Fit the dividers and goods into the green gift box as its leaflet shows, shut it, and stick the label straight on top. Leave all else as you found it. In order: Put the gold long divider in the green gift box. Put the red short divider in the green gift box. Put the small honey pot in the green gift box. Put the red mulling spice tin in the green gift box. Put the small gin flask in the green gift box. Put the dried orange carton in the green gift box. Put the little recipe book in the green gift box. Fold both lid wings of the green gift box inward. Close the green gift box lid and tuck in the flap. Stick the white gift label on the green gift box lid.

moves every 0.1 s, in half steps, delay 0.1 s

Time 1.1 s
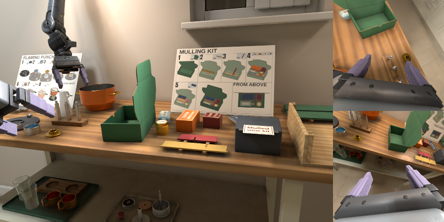C518 R421546380528561574593462496094e330502320 L403548495537577447424492435094e384425561

hold
R500494500 L500494500
R500480500e500482500 L500480500e500480500
R500464500e500464500 L500464500e500464500
R502454499e500456500 L502454499e498454501
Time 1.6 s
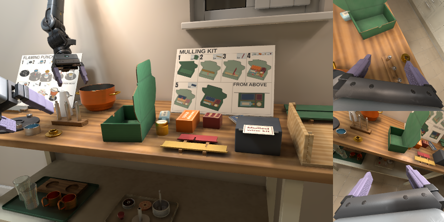C518 R421542380528561574592462496094e330498320 L403543495537577447424492435094e383421561

R500454500e502458499 L500454500e497454500
R500458500e502460499 L500458500e500458500
R500472500e500462503 L500470500e504470499
R500488500e500476503 Le504488499
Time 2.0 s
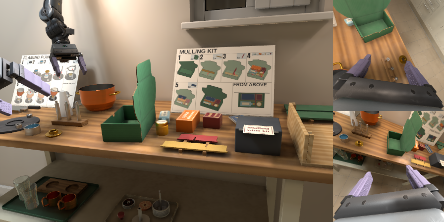C518 R421533380528561574593462496094e330489320 L403534495537577447424492435094e383412561

hold
hold
hold
hold
B501500501
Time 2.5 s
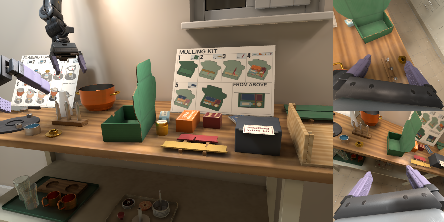C518 R421533380528561574593462496094e330488320 L403534495537577447424492435094e384412561

B506499507
B515498518
B526498531
B537497543
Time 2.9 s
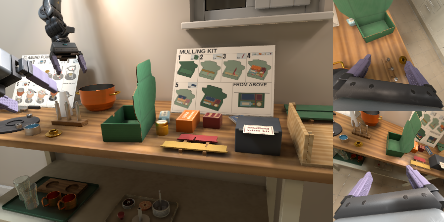C518 R429533383524561575593462501094e341488318 L404534496540577449428492431094e382412561

B546497553
B553496562
B557496568
B561497572
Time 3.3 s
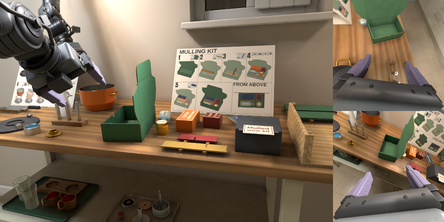C518 R456533393510561578591462518094e381488313 L411534500548577458442492419094e377412559

B562497574
B562497574
B559497570
B555497564
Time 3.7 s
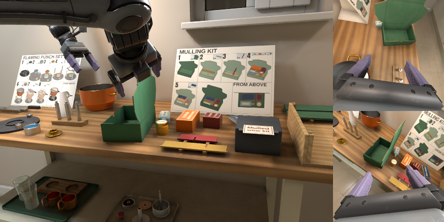C518 R486533413492561579584462538094e431488318 L418534507557577470461492408094e371412557

B548497557
B540497548
B530497537
B520498524
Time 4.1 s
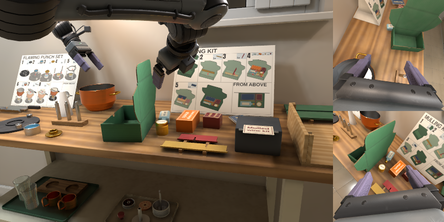C518 R503533429480561576578462551094e463488327 L422534512561577478475492403094e368412555

B510499511
hold
hold
hold
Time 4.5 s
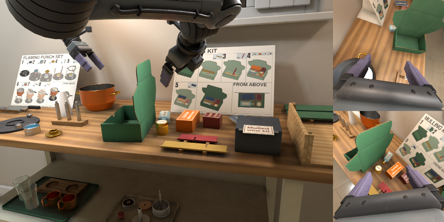C518 R505533432478561576577462552094e467488329 L422534513561577480477492403094e368412554

hold
R503512494494496497466 L516496497498504500460
R507526485486490495500 L534492493496508500460
R512538479479484492500 L551486492494512500460
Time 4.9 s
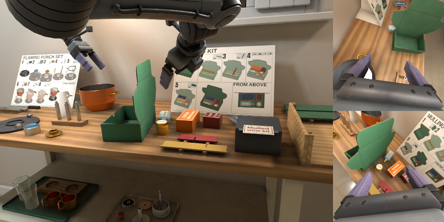C518 R505536430477566572574464557094e469487330 L425534512560576477474491404094e368411554

R512550473473480488500e551480508 L565482489492516499500
R513560469469478489500e561472511 L579478485488520499460
R519564462465476487500 L591478483486524501460
R521564462463474485500 L597478478488524501465
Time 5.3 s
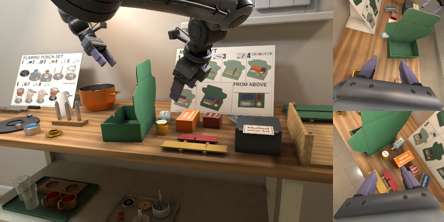C518 R509548423474582551560473575060e481482333 L443529509556574462460483410048e370413555

R519564462465474485500e555474534 L596482472488522501500
R519562460465474485500e551474536 L596488466488522503500
R523560460465474485500 L595492460488520503500
R517554468469478487500 L591496456488518505500
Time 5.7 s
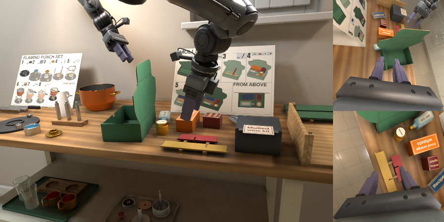C518 R513562415476595522541489591060e491478341 L464526502547570447447475419028e381423558

R516544473473482490500 L588500453488518505500
R512532479479486492500 L590504446488516505500
R509520487485490493500 L588506445488514505500
R503512492 L581510441489514507500
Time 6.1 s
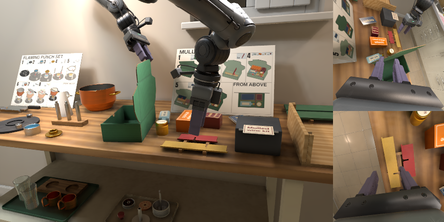C518 R516570410481598504530502595060e494477349 L484527490537566435438465429028e400437557

L577514437489514507500e601546478
L575520432489512507500
L571524430489510509500
L562526429489508511500
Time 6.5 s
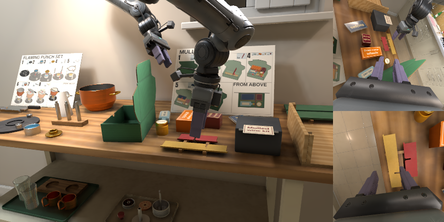C518 R516571410482598503529503596060e494477349 L500531475526562426435455439028e421447551

L559526431491506509500
L549524440491506507500
L540520451493504507500
L529516465494502504500
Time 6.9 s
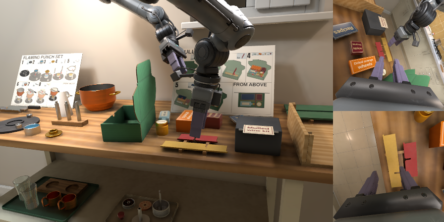C518 R516571410482598503529503596060e494477349 L511536462519557420435446446028e437455540

L518510476496502502500
L509506489
hold
L500500500
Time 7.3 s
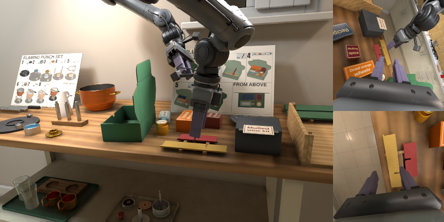C518 R516571410481598503529503596060e494477349 L514538459517556419435445448028e441456536

hold
hold
hold
R498512506500500500496
R497524514502502498500
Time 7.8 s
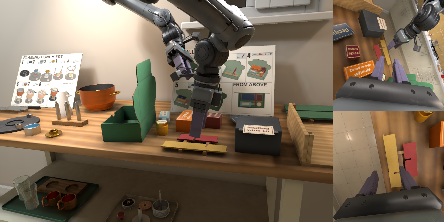C518 R516571410481598503529503596060e494478350 L514538459518556419435445447028e441456537

R496532520
R495536518502502498500
R499534516
R499530508502502500496
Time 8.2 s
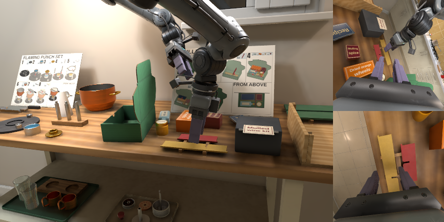C518 R516578414483598504531501595056e492479354 L514538459518556419435445447028e441456537

R500526502
R500522498
R500512500
hold
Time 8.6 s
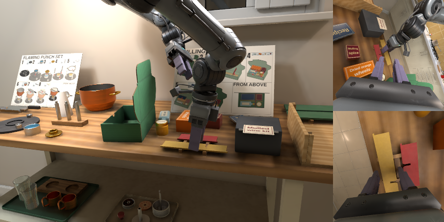C518 R515583414482598505531501595052e491480356 L514538459518556419435445447028e441456537

hold
R500500500500500498496
hold
hold
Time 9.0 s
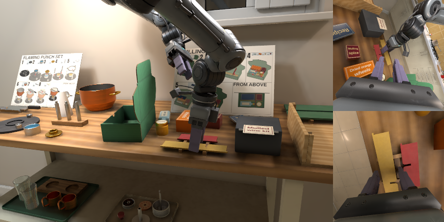C518 R515584414483598505531500595052e491480356 L514538459518556419435445447028e441456537

hold
hold
R500500500500500500496
hold
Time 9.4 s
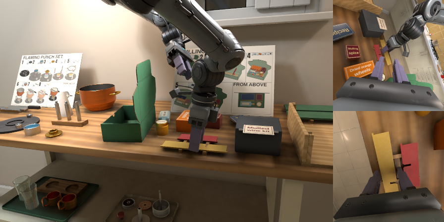C518 R515584414483598505531500595044e491480356 L514538459518556419435445447028e441456537

R500500500500500500496
hold
R500500500500500500496
hold
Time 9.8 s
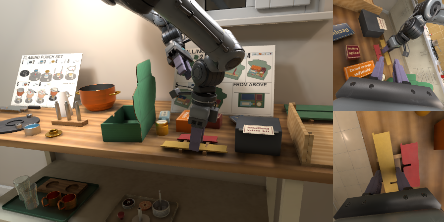C518 R515584414483598505531500595040e491480356 L514538459518556419435445447028e441456537

R500500500500500500496
R500500500500500500505
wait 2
R500484500
R500464500
R502448502502500498500
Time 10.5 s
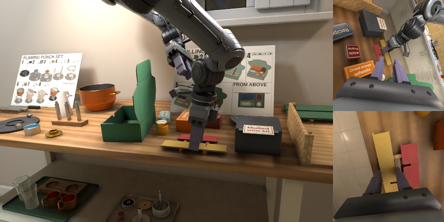C518 R515581414484599505532500595039e491480354 L514538459518556419435445447028e441456537

R505442508508502495500
R510442521517506485500e493496442
R515446533526510476500e482498425
R515448541534510469500
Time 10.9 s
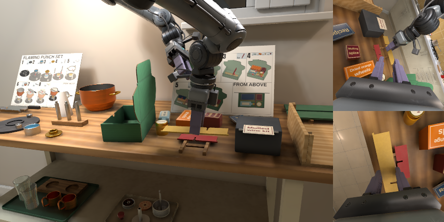C518 R517568418493599515534489593039e490479342 L514538459518556419435445447028e441456537

R520450545537512467500
R522450544537512465500
R522450544537512465500
R520450543539512465500
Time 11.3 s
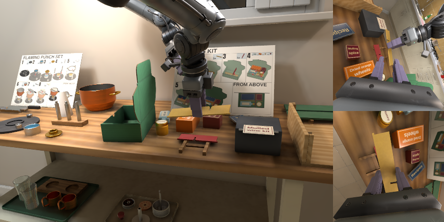C518 R521557427519590540535456583039e482480327 L514538459518556419435445447028e441456537

R519448541539512465500
R519452535533512467500e472504476
R519458531528512472500
R514468523522508478500
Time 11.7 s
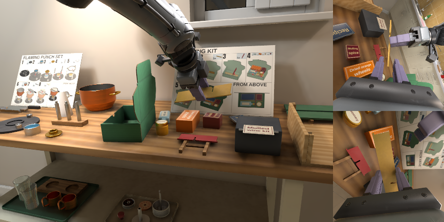C518 R525546436542570558528429565039e475481322 L514538459518556419435445447028e441456537

R507480515515504485500
R505490508507502491500
R502496502504502496500
R500500500
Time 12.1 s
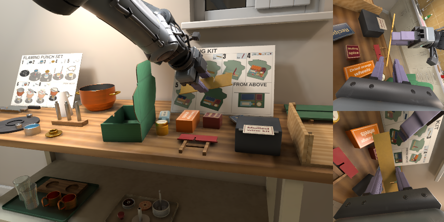C518 R527542439551559563522421557039e473482322 L514538459518556419435445447028e441456537

hold
hold
hold
L503510488498502502495
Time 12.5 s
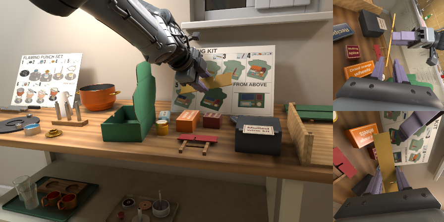C518 R527542439551559563522420556039e473482322 L514538459518556419435445447028e441456537

L508520475496502504500
L509522465
L507522467
L506520471
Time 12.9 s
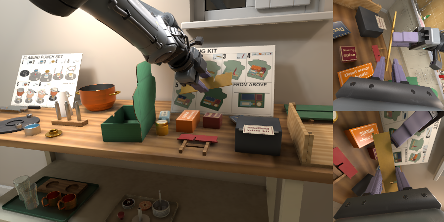C518 R527542438551559563522420556039e473482322 L516542452516555418436443449023e445460531

L504518478
L503510488
hold
L500500500
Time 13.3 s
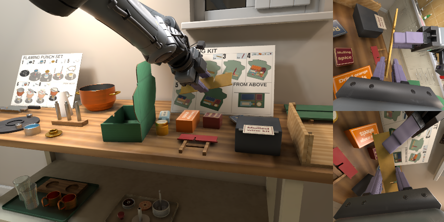C518 R527542439551559563522420556039e473482322 L517545449516555418436443449023e446461528

L500500500500500500495
hold
hold
hold
L500500500500500500495
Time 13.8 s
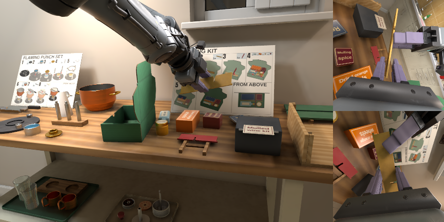C518 R527542439551559563522420556039e473482322 L517545449516555418436443449018e446461528

hold
L500500500500500500496
hold
L500500500500500500497
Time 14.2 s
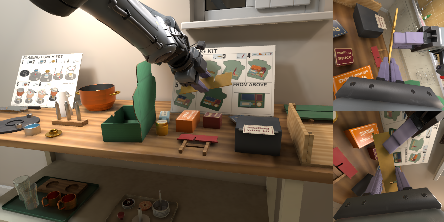C518 R527542439551559563522420556039e473482322 L517545449516555418436443449009e446461528

hold
L500500500500500502497
hold
L500500500498500500500
